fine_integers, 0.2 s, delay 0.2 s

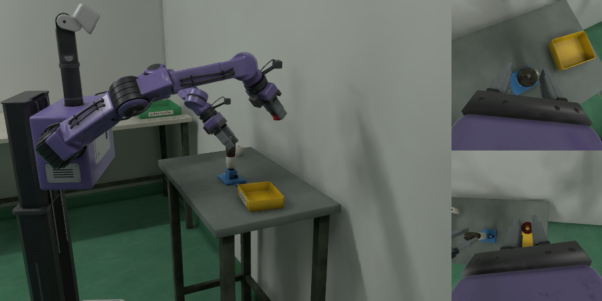R 728 -120 1155, 53 38 -76, 58 -81 0, 23. L 582 116 988, 62 -16 -77, -25 -97 0, 58. Base. Camera 567 -1525 1485, -1 95 -30, 100 0 -2
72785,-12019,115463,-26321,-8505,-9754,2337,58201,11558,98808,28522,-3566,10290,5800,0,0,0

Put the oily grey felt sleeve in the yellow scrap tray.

72785,-12008,115459,-26320,-8504,-9755,0,58164,11426,98787,28523,-3565,10291,2800,1,0,-1
